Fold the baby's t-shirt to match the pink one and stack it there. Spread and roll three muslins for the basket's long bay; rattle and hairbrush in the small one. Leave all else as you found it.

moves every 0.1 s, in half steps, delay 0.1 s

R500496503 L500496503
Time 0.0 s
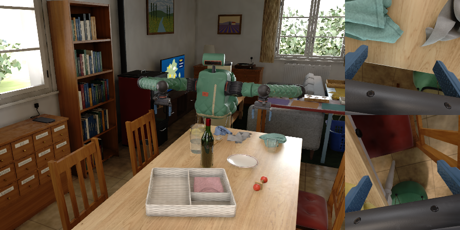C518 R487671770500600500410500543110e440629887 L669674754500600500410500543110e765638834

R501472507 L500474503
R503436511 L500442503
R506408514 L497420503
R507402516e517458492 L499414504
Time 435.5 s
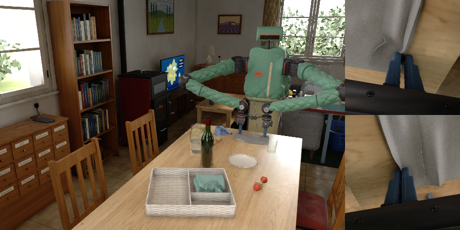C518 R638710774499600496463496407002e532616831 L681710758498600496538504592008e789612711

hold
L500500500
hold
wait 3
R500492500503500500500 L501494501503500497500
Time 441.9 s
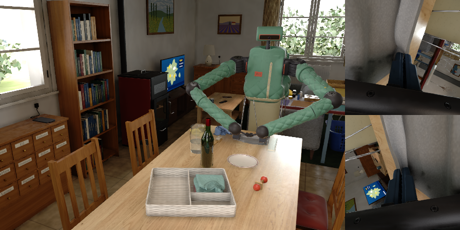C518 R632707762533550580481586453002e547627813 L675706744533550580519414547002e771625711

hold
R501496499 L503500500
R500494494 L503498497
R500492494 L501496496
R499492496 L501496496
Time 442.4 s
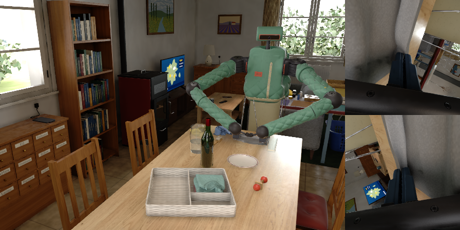C518 R632706761533550580481586453002e548627812 L675706744533550580519414547002e771625711

R499494496 L500494497
R499494496 L500494497
R497494497 L500494497
R497492497 L500494497
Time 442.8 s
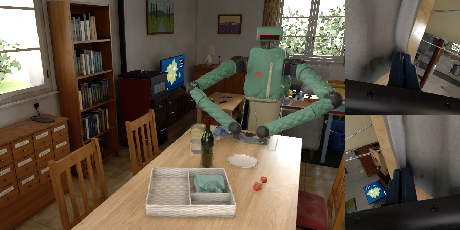C518 R632706760533550580481586453002e548627812 L675706742533550580519413546002e771624711

R497494497 L499494496
R499494496 L499494496
R499496496 L499494496
R499494496 L499494496
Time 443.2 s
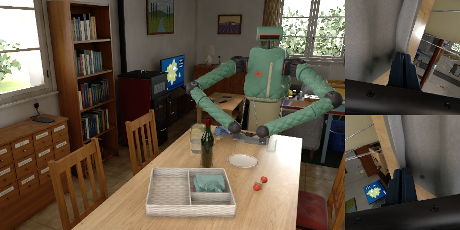C518 R631705758533550580481586453002e548627811 L674705741532550580519413547002e771624711

R497494497 L499494496
R497494497 L499494496
R500496497 L497494497
R500496497 L497496497
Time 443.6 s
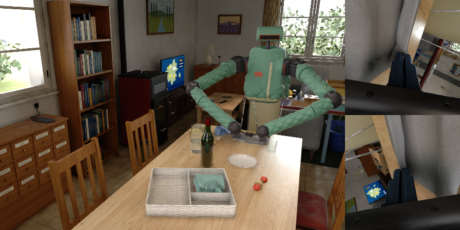C518 R630704757533550580481586453002e548626811 L674704740532550580519413546002e770624711

R497496497 L499496496
R497496497 L499494496
R499496496 L500494497
R499494499e511500486 L500496497
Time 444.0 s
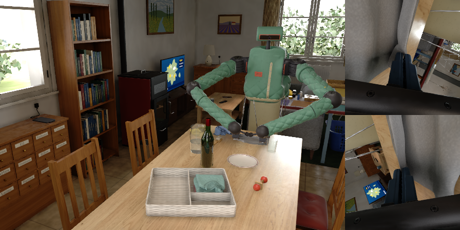C518 R630704756533550580481586453002e548626811 L673704739533550580519413546002e770623711

R499494499
L499494499
R499496499
R499496499 L499496499
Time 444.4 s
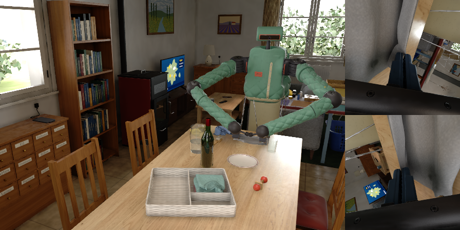C518 R630703755533550580481586453002e549625810 L673703738532550580519413547002e770623711

R499496499 L500496497
R500496500
R500496500
hold
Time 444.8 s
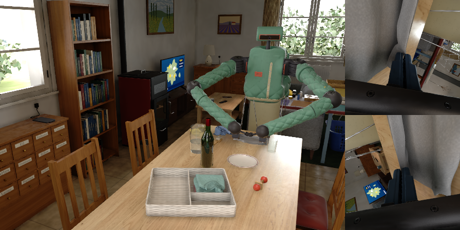C518 R630703755533550580481586453002e549625810 L673703737532550580519413547002e769623711

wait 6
R500488506500498500506 L500486503499500501506
R500478506499498501510 L501476504499500501510e492490497
R500472506 L503474506
R501474504496500501503 L503476506496500501504
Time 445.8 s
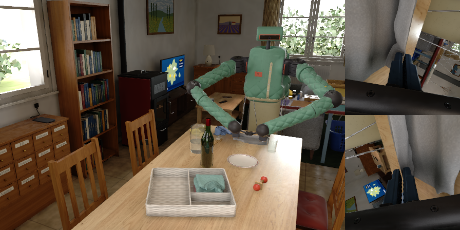C518 R630702755532550580481586453005e548624810 L672701737532551580519414547003e770621710

R501480501487500504500 L500480503487500504500
R499486499480500508504 L499484499480500508504
R499488499476500510500e490478504 L499488499476500510500
R499488499476500510504e490478504 L499488496476500510504
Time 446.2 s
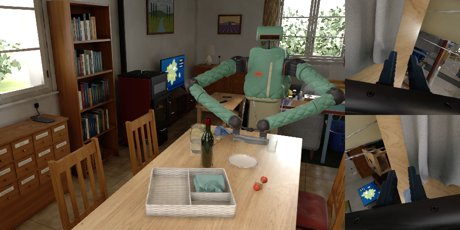C518 R629697755530558575478581446019e546620812 L673697738530558575522419554020e773617710

R499488496476500510500e492476503 L499488496476500510500
R499490496476500510500 L499488496476500510500
R497492494473500510500 L497494494473500510500e506476497
R496498493472500511503 L496498493472500511503
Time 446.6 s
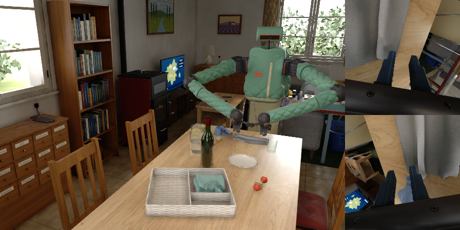C518 R629695754526571565473570434023e542613814 L672695737526571565527430566024e777611709

R494500492470502513500 L496500493470500513500
R497500492469500511500 L497500492470500513500
R497500492469500511500 L496498490469500511500
R497500492472500511504 L497500492472500511503e504482499
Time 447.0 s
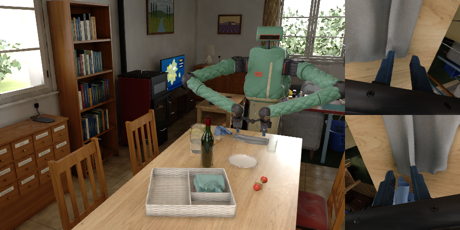C518 R628695752519585548468552421026e539609818 L671695735519585549532448579027e781606709

R496500490472500511500e493486507 L497500492472500511500
R497498489469500511500e493484507 L494500489470500513500
R494502486467500513500 L493502487467500513500
R493508484469500514500 L494506483467500513500
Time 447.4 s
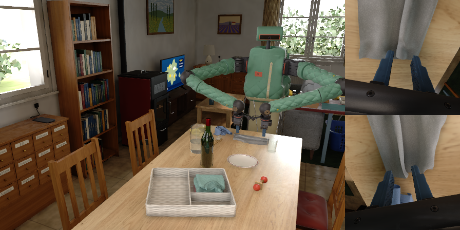C518 R627696749511596526464528411030e536605821 L670696732510596526536472589030e784601709

R490508482467500513500 L493506482467500513500
R493506482469500511500 L493506482470500513500
R496502490480500508500 L496504490480500508500
hold
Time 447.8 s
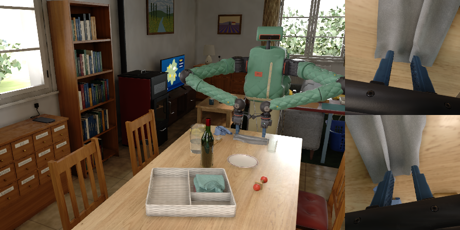C518 R625698745501600503463503407030e535604823 L669698728501600503538497593030e786600709

R500498500
L500498500
hold
hold
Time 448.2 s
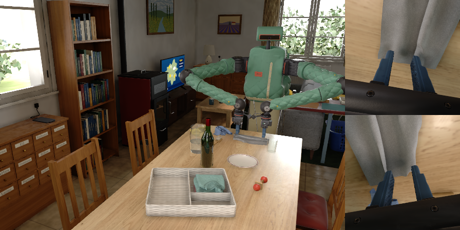C518 R625698745500600500463500407030e535604823 L668698727500600500538500593030e786600709

R503524497497500500496e508514489 L501524496500500500497e487514499
R504550493496500501500 L503548489e483528500
R503552494 L501552490e483532500
R501538499 L499540496
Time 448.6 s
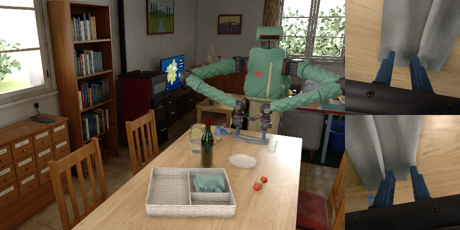C518 R626703744499600499463499407026e536606822 L669703726500600500538500593027e785602709

R500524503 L500524503
R500510503 L501508504
R500504503 L500502503
R500504503 L500504503
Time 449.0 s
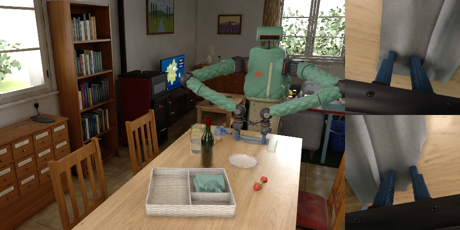C518 R626710743499600498463498407026e537610821 L668710725500600500538500593027e784605709

hold
hold
R501500501500500500497 L501500501500500500497
hold
hold
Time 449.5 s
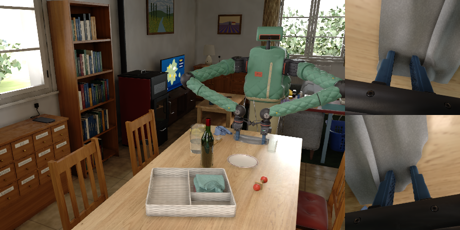C518 R626710744499600498463498407026e537610821 L668710726500600500538500593027e784606709

hold
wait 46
R500500503500500500497 L501500501500500500496
hold
hold
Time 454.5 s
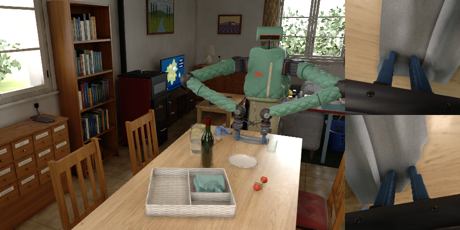C518 R626710744499600498463498407024e537610821 L669710725500600500538500593023e784606709

R501500501500500500497
hold
hold
R501500504500500500497 L500500503500500500497
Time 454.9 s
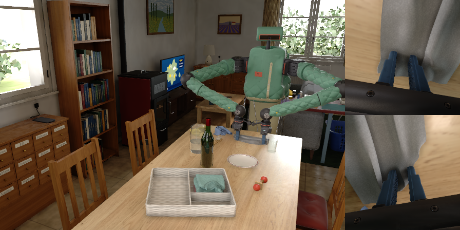C518 R626710743499600498463498407018e537610821 L669710725500600500538500593020e784606709

L500500503500500500497
L501500501500500500497
L501500501500500500497
R501500501
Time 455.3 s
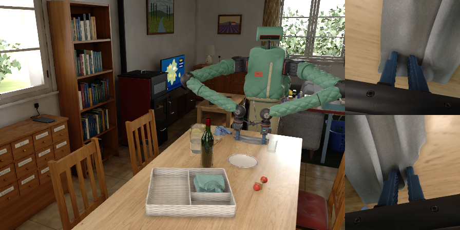C518 R626710744499600498463498407015e537610821 L668710725500600500538500593018e784606709

hold
R500500503500500500497 L500500503500500500497
R500500503500500500496
R501500501500500500508
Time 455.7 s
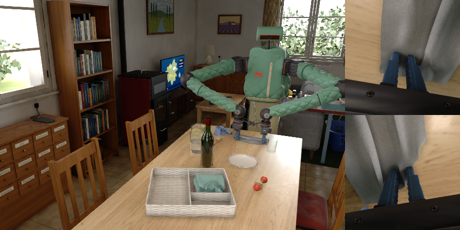C518 R626710743499600498463498407015e537610821 L668710725500600500538500593013e784606709

hold
R501500504500500500497 L501500501500500500497
R501500504500500500497
hold
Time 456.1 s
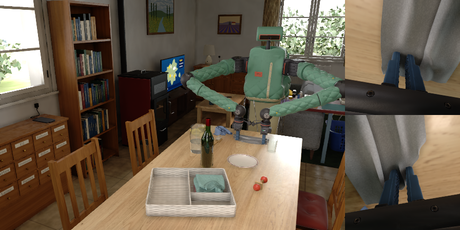C518 R626710743499600498463498407013e537610821 L668710725500600500538500593011e784606709

hold
R500500503500500500497 L500500503500500500497
L500500503500500500506
hold
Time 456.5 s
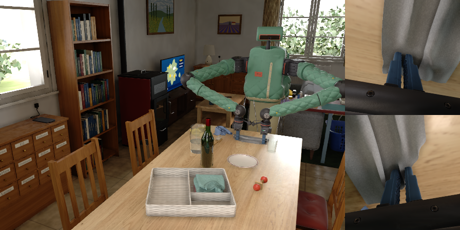C518 R626710744499600498463498407010e537610821 L668710725500600500538500593006e784606709

hold
R501500501500500500497 L501500501500500500497
hold
R500500503500500500504
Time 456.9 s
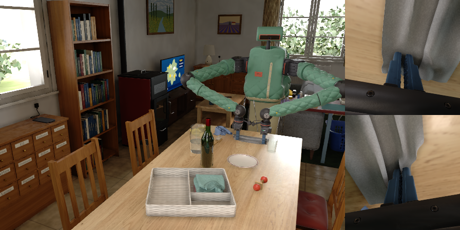C518 R626710744499600498463498407003e537610821 L668710725500600500538500593007e784606709

L501500501500500500507
hold
hold
R501500501500500500495 L500500503500500500495
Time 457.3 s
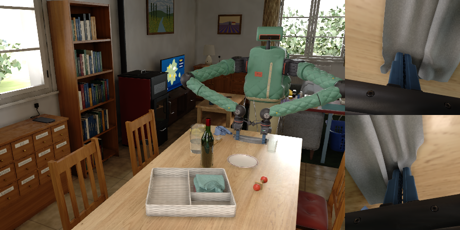C518 R626710744499600498463498407004e537610822 L668710725500600500538500593003e784606709

hold
hold
hold
R500500503
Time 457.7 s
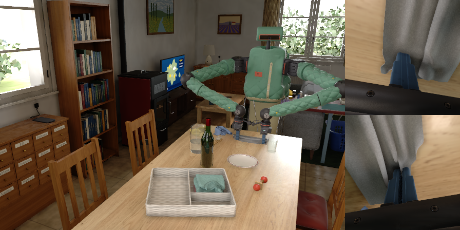C518 R626710743499600498463498407002e537610821 L668710725500600500538500593000e784606709

hold
L501498501
hold
R500498503
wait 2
L500488503500500500510
L501480504500500500520
L501482504
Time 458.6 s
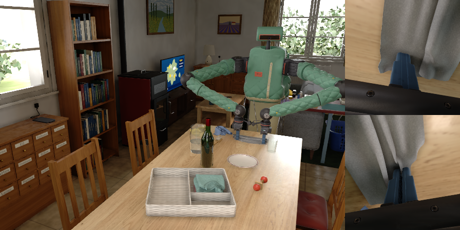C518 R626710744499600498463498407002e536610822 L668710725500600500538500593000e784605709

L501488504500500500531
L501490504
L501490501
L501494501
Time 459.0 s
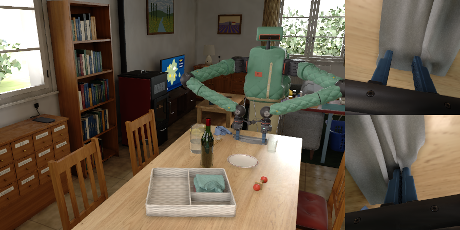C518 R626710744499600498463498407002e536610822 L669707726500600500538500593033e785604709

hold
hold
hold
L497508497499500499503
L493516493
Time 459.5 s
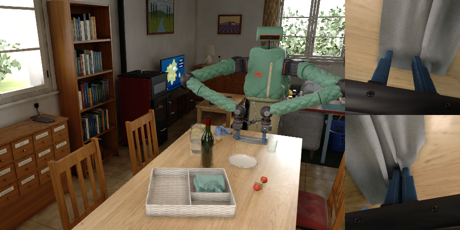C518 R626710744499600498463498407002e536610822 L669707726500600500538500593033e785604709

L493516496
L497508500499500501500
L501504501
L503502503
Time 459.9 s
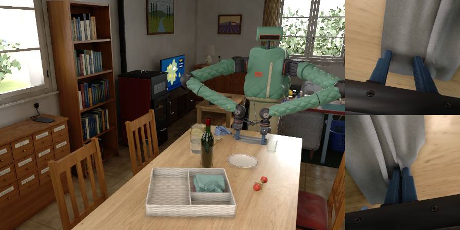C518 R626710744499600498463498407002e536610822 L668710725500600499538501593036e783606709

hold
hold
L499500501500500500497
hold
hold
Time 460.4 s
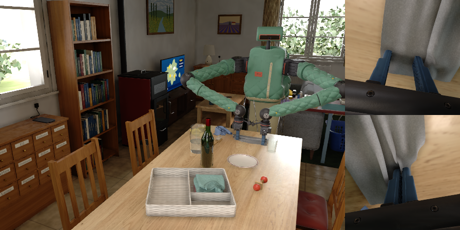C518 R626710744499600498463498407002e536610822 L668710725500600499538501593037e783606709

hold
hold
hold
L501500501500500500497
hold
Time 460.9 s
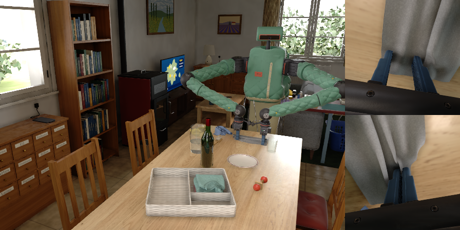C518 R626710744499600498463498407002e536610822 L668710725500600499538501593031e783606709

hold
hold
L501500501500500500497
hold
hold
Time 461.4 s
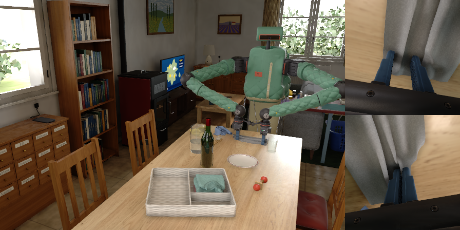C518 R626710744499600498463498407002e536610822 L668710725500600500538500593028e783606709

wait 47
L500500503500500500497
Le490502499
hold
L501500501500500500497
hold
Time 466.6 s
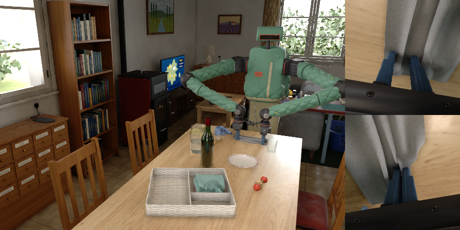C518 R626710744499600498463498407002e537610822 L668710725500600500538500593025e783606709

hold
L500500503500500500497
hold
L503500503500500500497
